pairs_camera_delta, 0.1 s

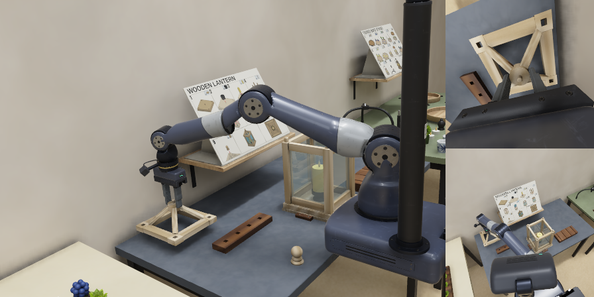R -164 179 1502, 9 94 31, -75 -14 65, 41. Base. Camera 1462, -9 -95 -31

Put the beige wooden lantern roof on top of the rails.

position x=+44 y=-34 z=-19 grip=-10 | base forward=+0 left=+0 turn_left=+0.0
